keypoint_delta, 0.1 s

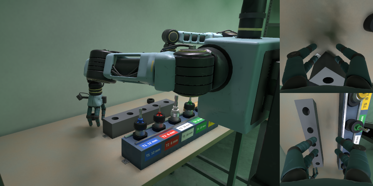R 144 260 998, 0 100 -1, 62 -1 -79, 46, tips 19 -31 131, 19 31 131, -19 31 131, -19 -30 131. L -195 429 897, 0 100 0, 15 0 99, 47, tips 19 31 131, 19 -32 132, -19 -32 131, -19 31 131. Base. Camera 490, 1 31 95, 100 -2 0

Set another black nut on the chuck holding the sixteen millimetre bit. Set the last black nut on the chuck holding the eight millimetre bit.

R498516572498500507500501497t500500500m500500500r500500500 L500500500499500496501500505t500500500i500500500m500500500r500500500 B500500500
